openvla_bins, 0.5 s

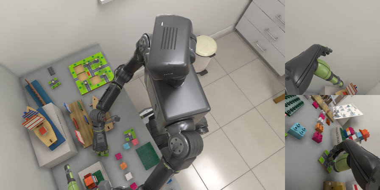R -223 309 1070, -18 63 75, 27 77 -58, 8, tips 15 34 124, 24 57 125, 6 57 125, -9 40 63, -21 39 57. L -273 261 567, -76 -44 48, 65 -56 51, 96, tips 15 12 123, 21 -106 124, 4 -106 125, -13 -107 122, -28 -104 102. Base. Camera 1136, 0 -38 -93

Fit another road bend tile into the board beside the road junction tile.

128 119 110 127 129 132 0 128 128 128 128 128 128 128 128 128 128 128 125 128 130 125 128 128 128 128 128 128 255 128 128 128 128 128 128 128 128 128 128 128 128 128 128 128 128 128 128
